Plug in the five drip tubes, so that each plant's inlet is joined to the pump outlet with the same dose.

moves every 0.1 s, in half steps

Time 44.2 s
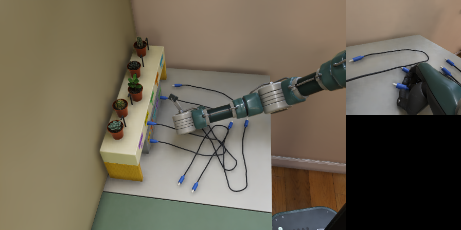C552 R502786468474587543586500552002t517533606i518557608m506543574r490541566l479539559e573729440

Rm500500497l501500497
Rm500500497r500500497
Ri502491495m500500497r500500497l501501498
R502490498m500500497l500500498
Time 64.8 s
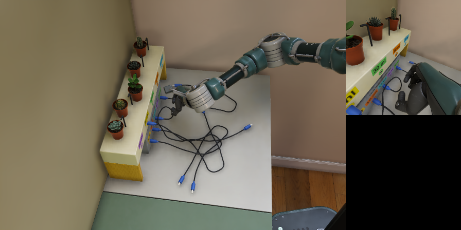C552 R484752453454589499502502600013t517527606i517567608m507543574r490540566l479539559e575704473

R527510425502450502500e523492523
R528514419500446502500e521490523
R526518419498444502500
R528522419500442502500
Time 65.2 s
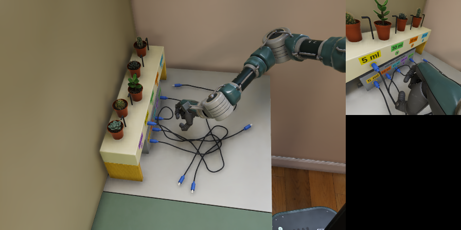C552 R488754438455588484468501595013t517527606i517567608m507543574r490540566l479539559e579703478

R528524419500442502500
R526526419498444502500
R526530419498444502500
R526534421498444502500e504498502
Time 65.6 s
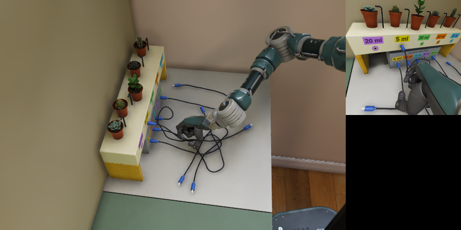C552 R495761418466587465428500570013t517527606i517567608m507543574r490540566l479539559e582704479

R528538421498446502500e498500498
R526540423498448502500
R523544424498450502500
R520542436500458502500
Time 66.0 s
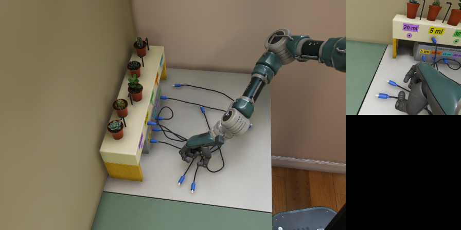C552 R500770400482587454407500537013t517527606i517567608m507543574r490540566l479539559e581706477

R518540450500468502500
R512534469498482502500
R508528483498492500500
R503516494
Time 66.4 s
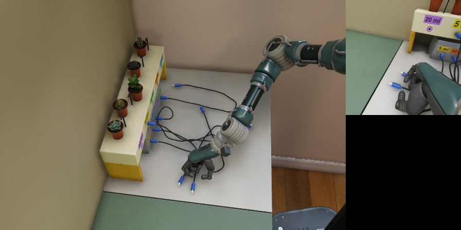C552 R503778393489586451402499521013t517527606i517567608m507543574r490540566l479539559e581710474

hold
hold
hold
R492508487500498500500
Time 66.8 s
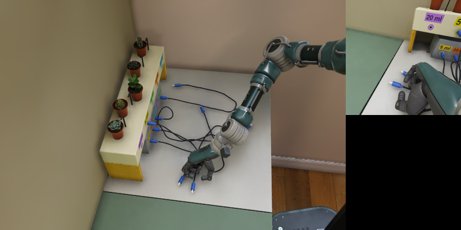C552 R503779393489586451402499521013t517527606i517567608m507543574r490540566l479539559e580710474

R481520477
R480526479502498500500
R488524486502498500500t500503500i500497500e486508482
R497518494t501505500i501495500
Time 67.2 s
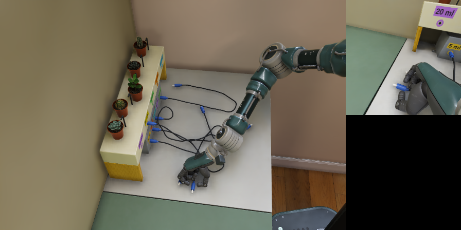C552 R499784389490587451402500519012t517528606i517566608m507543574r490540566l479539559e577713469

R500512498i501495500
Rt500503500i501495500
R502502500i501495500
Rt499501500i500495500
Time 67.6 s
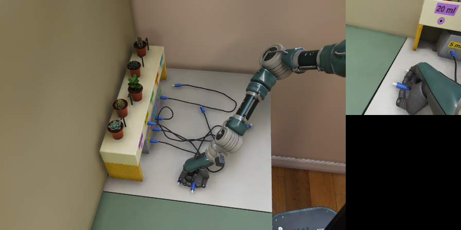C552 R499785389490587451402499519004t518532607i519559608m507543574r490540566l479539559e577714468

R502500498t500502500i500495500
Rt500500499i500498499
Rt501504498i501495497m500500498r500500498l500500498
Rt501507496i502492495m500500497r500500497l501500497
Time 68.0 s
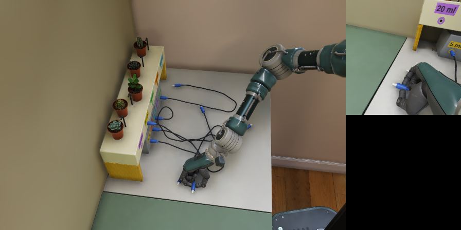C552 R499786389490587451402500519002t518533606i519557608m507543573r490540565l479539558e577714468

Rt501508496m500500497
Rt501509496i502491495m500500497r500500497l501501497
Rm500500497r500500497
Rm500500497l500500498
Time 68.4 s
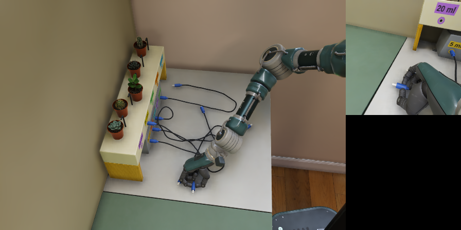C552 R499786389490587451402500519001t518534606i520557608m507544569r491540561l479540555e577714468

R502492498m500500497r500500497l500500498
R502484498
R502468498i500490495m500500497r499501497l500501498
R502448498
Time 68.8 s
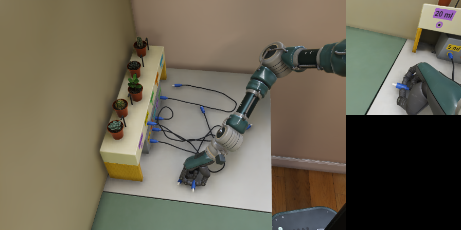C552 R499782389490587451402500519001t518534606i520557608m507544566r490540558l479540553e577712469

R500426504m500500497l500501498
R499406510500504500500e492450533
R496408532500516500500m500501498r500501499l500501499e500450536
R491426559500530500500
